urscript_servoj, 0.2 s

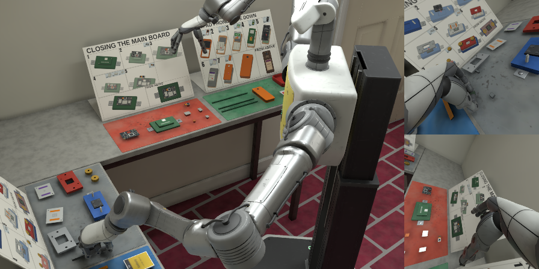R joints 9 135 -30 134 76 -19 56, 483 -474 241, 0 0 -100, 100 0 0, 104, tips 9 -10 133, 25 112 135, 7 113 135, -11 113 131. L joints 47 75 -72 110 36 -47 83, 650 382 7, 2 -12 -99, -98 -20 0, 0, tips 18 -39 123, 19 -64 124, 7 -47 76, -11 -43 67. Torso joints 668. Base. Camera 278 1295 1096, 7 -81 -58, -100 -9 1
servoj([0.1614, 2.3570, -0.5293, 2.3442, 1.3305, -0.3294, 0.9831]) # right
rq_move(0) # right
set_thumb([0.009, -0.010, 0.133]) # right
set_index([0.025, 0.112, 0.135]) # right
set_middle([0.007, 0.113, 0.135]) # right
set_ring([-0.011, 0.113, 0.131]) # right
servoj([0.8220, 1.3163, -1.2559, 1.9159, 0.6224, -0.8228, 1.4568]) # left
rq_move(255) # left
set_thumb([0.018, -0.039, 0.123]) # left
set_index([0.019, -0.064, 0.124]) # left
set_middle([0.007, -0.047, 0.076]) # left
set_ring([-0.011, -0.043, 0.067]) # left
set_torso([0.668])
set_base([0.000, 0.000, 0.0000])

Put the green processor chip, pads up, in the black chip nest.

servoj([0.8377, 1.3295, -1.2514, 1.9321, 0.6467, -0.8354, 1.4470]) # left
set_thumb([0.018, -0.044, 0.121]) # left
set_index([0.019, -0.059, 0.122]) # left
set_middle([0.007, -0.047, 0.074]) # left
set_ring([-0.011, -0.043, 0.066]) # left
